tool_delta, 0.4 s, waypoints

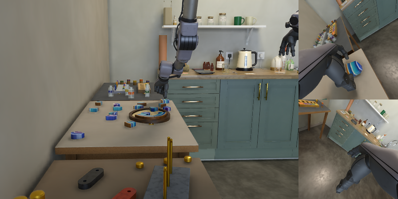R 748 73 1578, 0 100 0, -5 0 100, 96, tips 15 -12 123, 26 105 124, 5 106 125, -16 106 122, -40 102 103. L 88 346 1723, 0 100 0, 18 0 -98, 31, tips 15 -15 109, 24 -77 110, 5 -44 74, -11 -40 66, -27 -37 59. Base. Camera 375, 0 20 98, 100 0 0

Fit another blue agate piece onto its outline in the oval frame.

R500500500 L502500524500500500497t500496500i499503500m500500500r500500500l500500500 B500500500
